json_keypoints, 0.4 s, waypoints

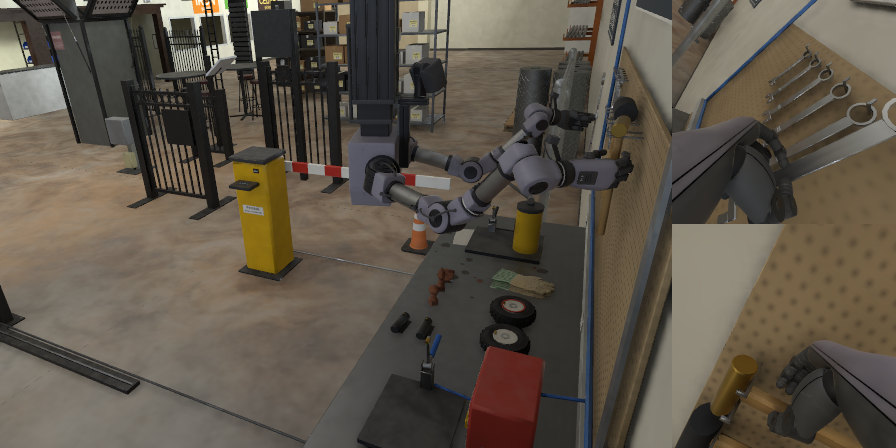R 657 -548 832, 54 84 8, 84 -53 -7, 31, tips 15 24 124, 22 69 125, 5 69 125, -13 69 121, -33 71 109. L 812 197 753, 89 -45 -6, -43 -88 21, 6, tips 15 -30 109, 22 -57 110, 5 -45 63, -12 -43 55, -28 -40 50. Base. Camera 267 -1780 1196, -22 88 -42, 97 22 -5
{"right": {"points": [592.3, -648.5, 822.7, 635.4, -534.2, 834.1, 678.0, -561.1, 830.6], "thumb": [15.1, 23.8, 124.2], "index": [22.5, 69.3, 125.5], "middle": [5.0, 69.4, 125.3], "ring": [-12.8, 69.3, 121.2], "little": [-33.0, 70.7, 109.0]}, "left": {"points": [705.3, 251.4, 759.8, 806.5, 185.7, 755.3, 817.6, 208.2, 749.8], "thumb": [15.1, -30.4, 109.0], "index": [21.8, -57.4, 109.9], "middle": [5.0, -44.6, 62.8], "ring": [-11.8, -42.9, 55.3], "little": [-27.7, -39.9, 50.5]}, "base": [0.0, 0.0, 0.000]}

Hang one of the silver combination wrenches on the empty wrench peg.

{"right": {"points": [542.3, -661.9, 829.7, 581.2, -546.1, 841.1, 624.9, -571.5, 837.6], "thumb": [15.0, 23.9, 124.2], "index": [22.7, 69.8, 125.0], "middle": [5.0, 69.0, 125.1], "ring": [-12.9, 69.3, 121.1], "little": [-33.4, 70.8, 109.1]}, "left": {"points": [743.1, 232.0, 760.6, 844.9, 167.8, 755.7, 853.7, 185.2, 751.4], "thumb": [18.2, -41.5, 103.0], "index": [20.8, -50.5, 106.7], "middle": [5.0, -44.6, 62.7], "ring": [-11.7, -43.0, 55.2], "little": [-27.5, -39.9, 50.4]}}
